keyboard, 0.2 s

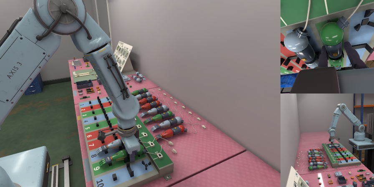R -62 473 472, -1 100 -3, 40 -2 -92, 41. Base. Camera 492, -1 44 90, 100 3 0

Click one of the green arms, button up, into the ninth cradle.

> a1 r11 w2 z3
